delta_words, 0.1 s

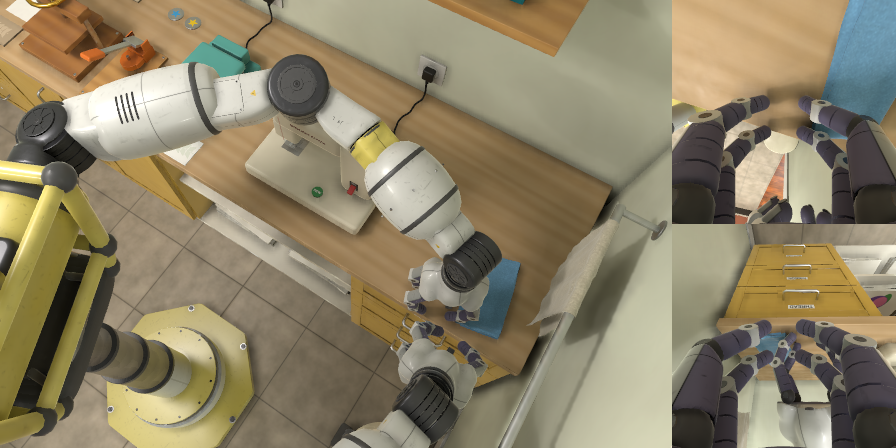R 223 1207 188, 28 86 42, -84 0 55, 39, tips 29 -32 235, 29 32 234, -29 32 235, -29 -32 234. L 232 1284 324, -4 100 1, 97 4 -24, 46, tips 30 36 235, 29 -36 235, -29 -36 235, -29 36 234. Camera 2112, -2 92 39, 100 2 0

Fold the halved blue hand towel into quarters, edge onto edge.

R left 1 near 3 tipaway 0 open 1t500499500i500501500m500500500r500500500 L left 2 down 2 ccw 1 open 1t500500500i500500500m500499500r500500501
